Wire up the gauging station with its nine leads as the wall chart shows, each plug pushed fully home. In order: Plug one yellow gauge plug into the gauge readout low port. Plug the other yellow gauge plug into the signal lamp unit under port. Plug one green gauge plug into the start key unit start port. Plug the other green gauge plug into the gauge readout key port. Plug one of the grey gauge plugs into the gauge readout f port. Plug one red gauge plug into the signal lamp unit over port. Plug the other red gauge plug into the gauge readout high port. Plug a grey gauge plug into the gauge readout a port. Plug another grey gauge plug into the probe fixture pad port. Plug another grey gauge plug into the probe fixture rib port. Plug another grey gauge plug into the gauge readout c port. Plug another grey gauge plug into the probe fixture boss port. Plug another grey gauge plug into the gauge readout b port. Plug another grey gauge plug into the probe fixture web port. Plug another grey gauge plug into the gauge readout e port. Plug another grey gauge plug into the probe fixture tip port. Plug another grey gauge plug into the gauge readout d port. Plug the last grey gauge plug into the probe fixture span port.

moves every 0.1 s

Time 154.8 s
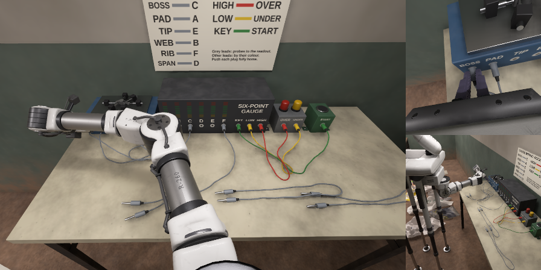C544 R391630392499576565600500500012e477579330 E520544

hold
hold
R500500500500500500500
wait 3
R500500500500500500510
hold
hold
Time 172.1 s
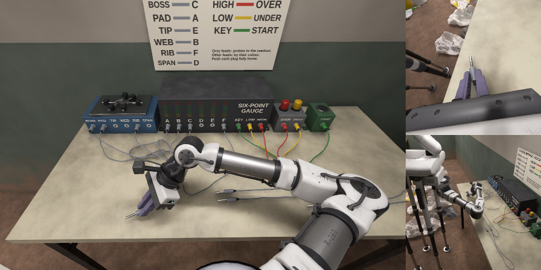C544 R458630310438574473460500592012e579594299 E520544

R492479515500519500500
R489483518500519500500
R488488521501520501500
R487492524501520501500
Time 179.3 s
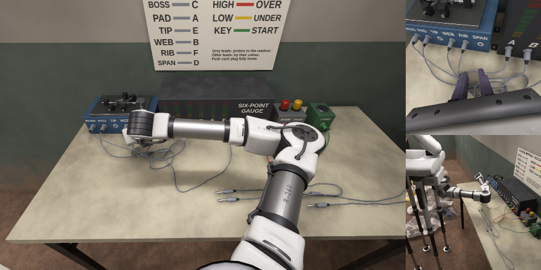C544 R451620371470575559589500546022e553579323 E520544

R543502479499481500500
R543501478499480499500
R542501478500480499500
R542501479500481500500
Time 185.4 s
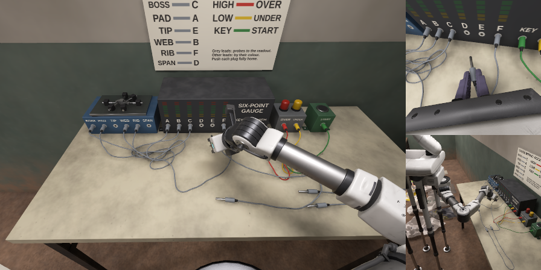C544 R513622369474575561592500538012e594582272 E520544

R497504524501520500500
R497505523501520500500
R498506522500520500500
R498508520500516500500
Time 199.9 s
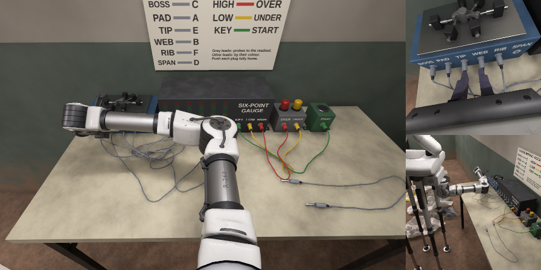C544 R421622383495576565600500508022e513584335 E520544

R553497481499489499500
R554500483499489499500
R555502484500489499500
R555502484500489500500
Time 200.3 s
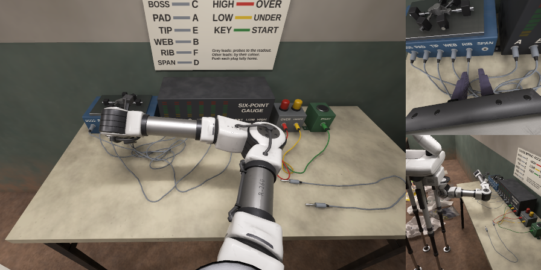C544 R443620376485576563597500523022e540585329 E520544

R554502484499489500500
R554501484499490499500
R554501484499490499500
R554501483499489500500
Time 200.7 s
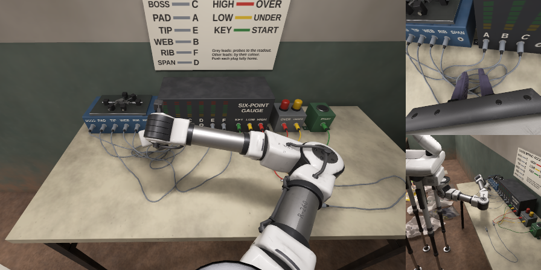C544 R466620369476576561593500538022e566588313 E520544

R554501484499489500500
R554501484499489500500
R554501484499489500500
R554501484500490500500
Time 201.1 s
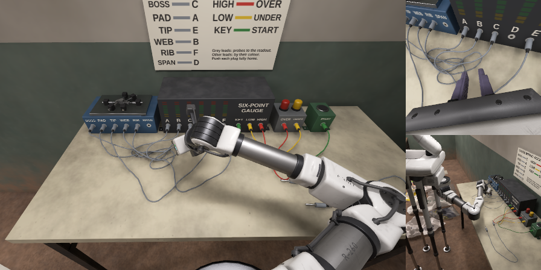C544 R488620363466576556585500552022e586590288 E520544

R554501484500490500500
R554501484499489499500
R554500484499489499500
R553500484499489500500e509509445
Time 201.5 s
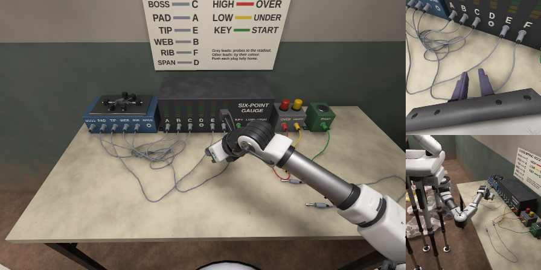C544 R511620356458575550577500564022e596591262 E520544

R553500484500489500500e503513452
R554501484500489500500e500514457
R554501484499489500500e499510464
R554500484499489500500e498508471
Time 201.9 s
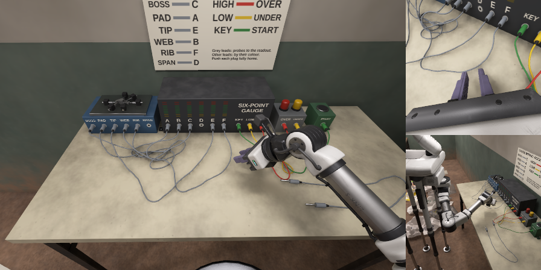C544 R533620349450575544566500575022e597597244 E520544

R554500485499489499500e497508480
R554500485499489499500e498505484
R554500484500489500500
R555500484500489500500
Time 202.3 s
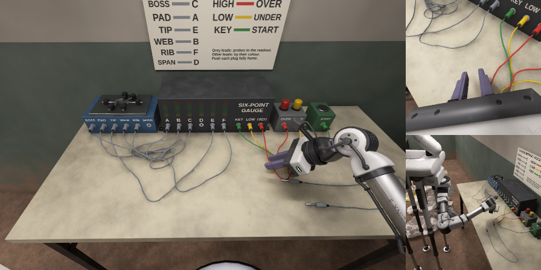C544 R553620344445575536555500584022e596599236 E520544

R555500484499489500500
R554501484499489500500
R552503485499489499500
R540509489499491499500
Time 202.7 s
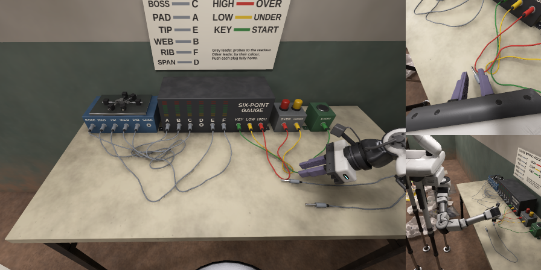C544 R578620336438574527539500592022e596598236 E520544

R523515494499493499500
R510514498
hold
R500501501500500500500
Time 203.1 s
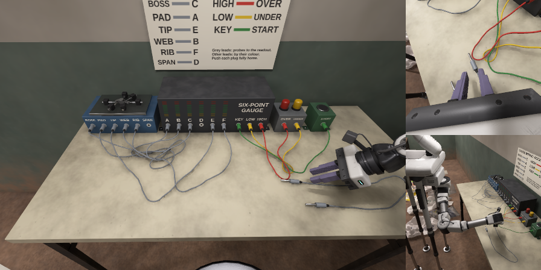C544 R584624334437575522534500594022e596598237 E520544

hold
hold
R494504502500496500500
R488508505500490500500
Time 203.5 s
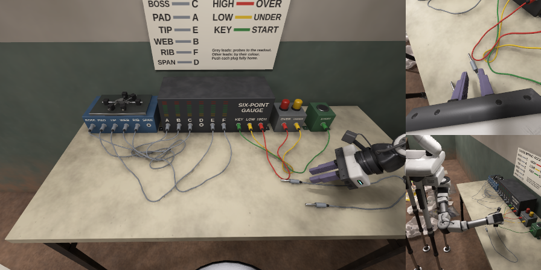C544 R584625335437574521532500595022e596599238 E520544

R483513508500486500500
R482516508500485500500
R486519505500488500500
R491520503500493500500
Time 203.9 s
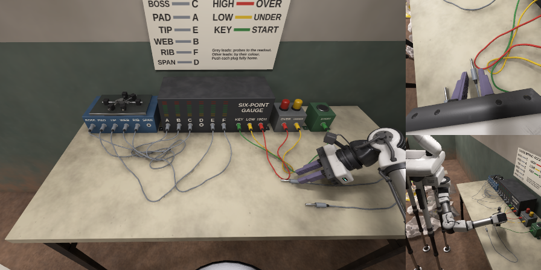C544 R577631337434574509513500599022e596601246 E520544

R496517501
R498511501
R500505500
hold
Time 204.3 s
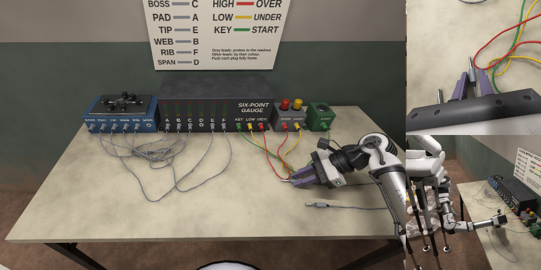C544 R576636338433574508511499599022e595603247 E520544

hold
R500501500500500500478
hold
hold
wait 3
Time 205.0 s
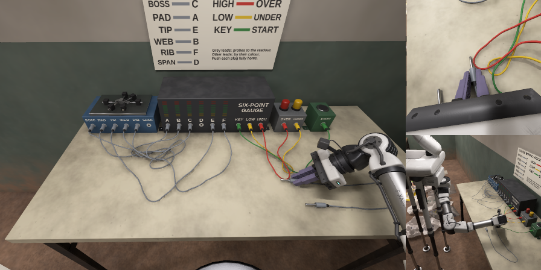C544 R576636338433574508511499599012e595603247 E520544

R500496500499502500500
R498484501500506500500
R494472504500510500500
R485467508500514500500
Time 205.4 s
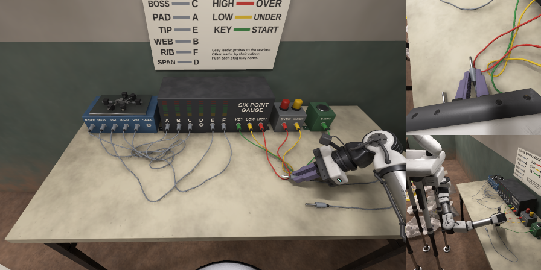C544 R575632338434574511516500599012e595601245 E520544

R476471513500517500500
R468480516501519500500
R463489518501519500500
R461496520501519500500
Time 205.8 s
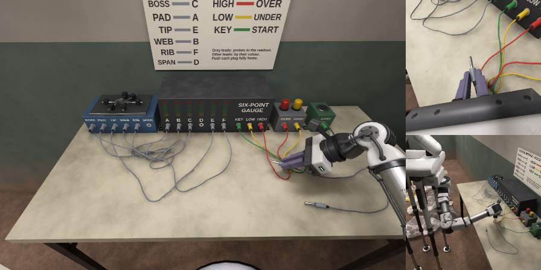C544 R563621345440575529543500590012e596599241 E520544

R461499520501519500500
R461500520501519500500
R461500520501519500500
R461501520501519500500
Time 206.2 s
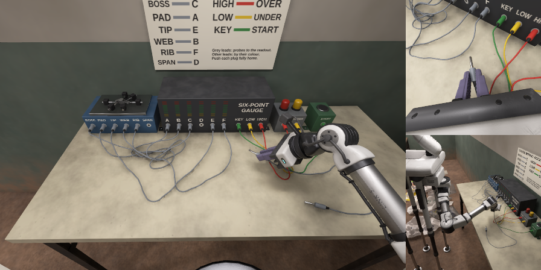C544 R546621353450575544566500575012e596598243 E520544

R461500520501519500500
R461500520501519501500
R462500520501519501500
R462500520501519500500
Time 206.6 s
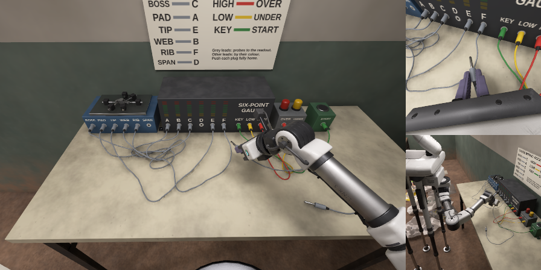C544 R530621361463575556584500555012e597592253 E520544

R461499520501519500500
R461499520501519500500
R462500520501519500500
R463501521501519501500
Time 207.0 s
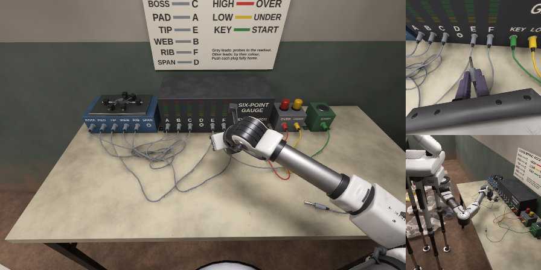C544 R516621368478575563594500534012e593589274 E520544

R465503523501519501500
R470507526501519500500
R477510525500516500500
R487512521500510500500
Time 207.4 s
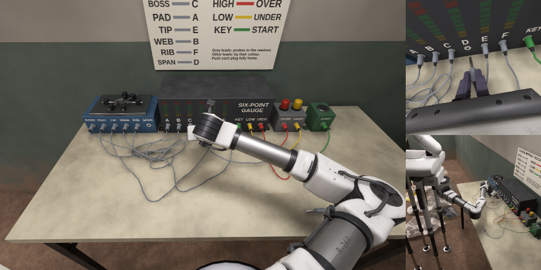C544 R502624378495574567600500508012e581590297 E520544

R495511515500505500500
R499506508
hold
hold
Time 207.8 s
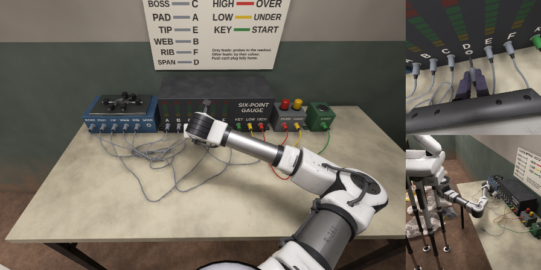C544 R500627384500575566600500501012e578592301 E520544

hold
hold
R499500504499500500500
R499500509498500500500
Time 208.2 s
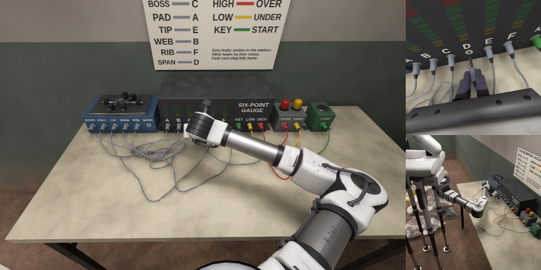C544 R500627384499575566600500501012e578591301 E520544

R499499511
R500499511
R500499511
R500500512
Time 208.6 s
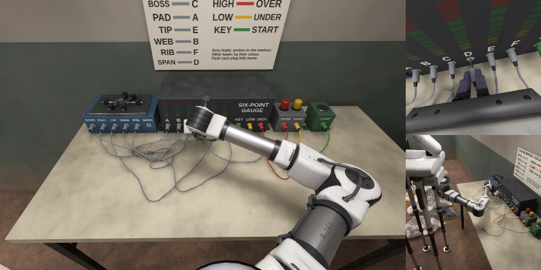C544 R500627388499576565600500501012e576591303 E520544

R500500513
R499500515
R499500515
R500501517
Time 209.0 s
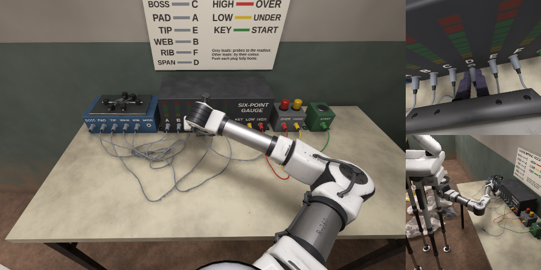C544 R500627393500577564600500501012e574590306 E520544

R500501514
R500501509
R500501510
R500501511
R500501507
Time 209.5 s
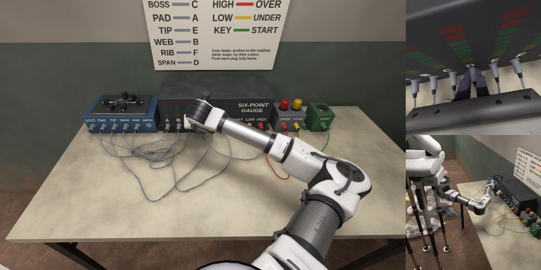C544 R499628395500577563600499501012e573590307 E520544

R500500503
hold
R500500503
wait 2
R500500500500500500500
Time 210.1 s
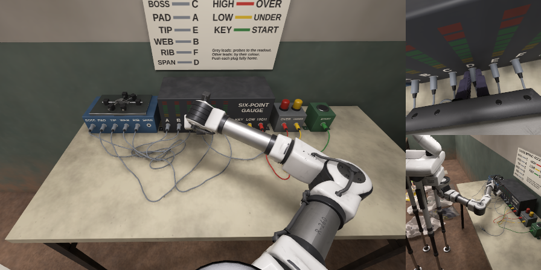C544 R500628394500577564600500501012e573590306 E520544

hold
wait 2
R500501500500500500510
hold
hold
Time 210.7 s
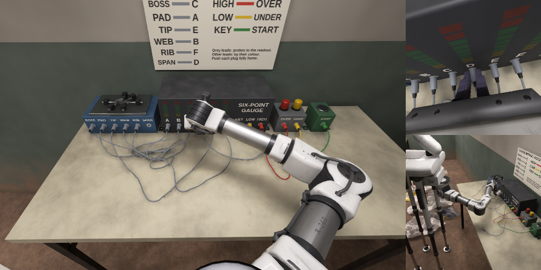C544 R500628394500577564600499501016e573590306 E520544

hold
R500500500
hold
R501496496501499500500
R503487487501497500500
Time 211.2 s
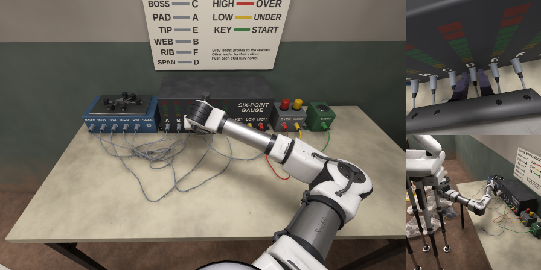C544 R500627393499577564600499502022e574590306 E520544

R509480477501494500500
R521481469500488500500
R532486466500483500500
R539493467500481500500
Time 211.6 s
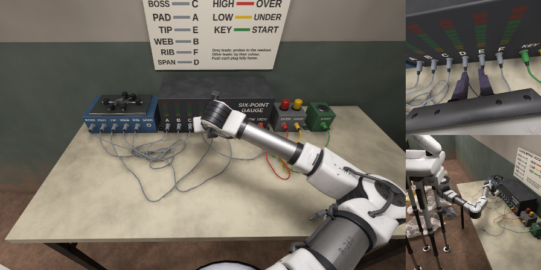C544 R508620382489576564599499517022e585588291 E520544

R541497469499481500500
R543499470499481500500
R544500471499481500500
R544500471499481501500e511511442
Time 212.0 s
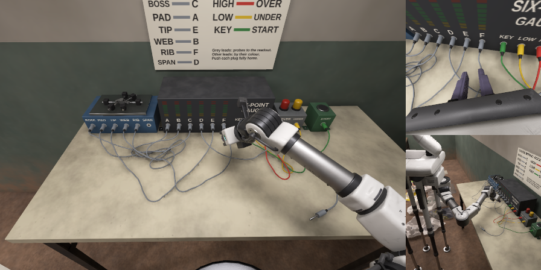C544 R525618370473576559590499543022e595590265 E520544

R544500471499481501500e505514450
R544500471500481500500
R543500471500481500500
R543500471499481500500
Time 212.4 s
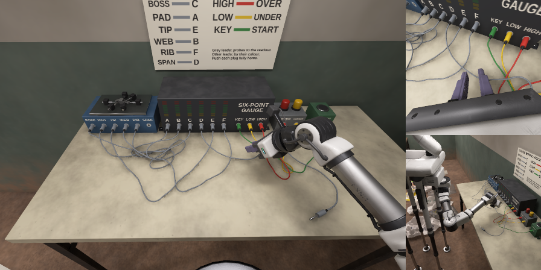C544 R543618358457575551576499565022e597595246 E520544

R544500471499481500500
R544500471499481500500
R544500470499481500500
R544500470499481500500
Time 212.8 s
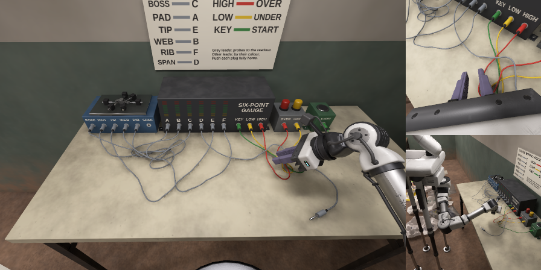C544 R561618345445575538556499583022e596598237 E520544

R545499471499481500500
R545499471499481500500
R545499470498481500500
R545499470498481500500
